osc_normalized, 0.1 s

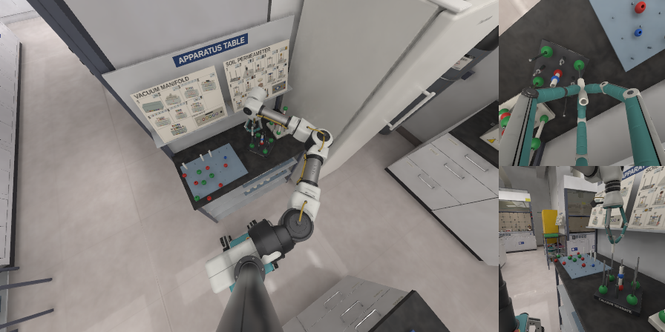R 647 -366 231, 10 1 -100, 86 50 9, 8, tips 0 -9 199, 9 6 199, -10 6 199. Base. Camera 36 -38 1111, 39 -19 -90, -45 -89 0

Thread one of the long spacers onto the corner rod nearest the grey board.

[-0.004, 0.003, -0.034, 0.000, 0.000, 0.000, 1.00, 0.000, 0.000, 0.000, 0.000, 0.000, 0.000, 0.000, 0.000, 0.000, 0.000, 0.000, 0.000]
